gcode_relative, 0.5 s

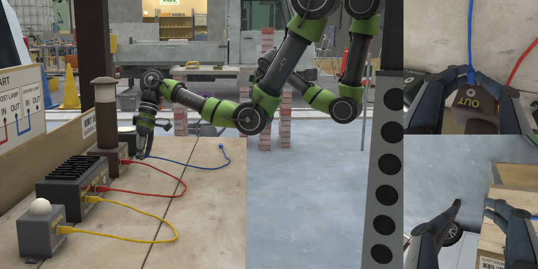R 539 -261 951, 33 -3 -94, -57 79 -22, 46, tips 0 -32 146, 12 31 147, -12 31 147. L 602 360 873, 25 -10 -96, -42 89 -20, 8, tips 0 14 144, 12 -11 146, -12 -11 146. Base. Camera -399 1438 1290, 56 -79 -23, -82 -58 -1

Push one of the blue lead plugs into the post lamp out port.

T1 G91 G1 X0.0 Y0.0 Z0.0 A0.0 B0.0 C0.0 S46.7
T2 G91 G1 X13.2 Y8.5 Z1.0 A0.4 B-0.1 C-4.2 S0.0
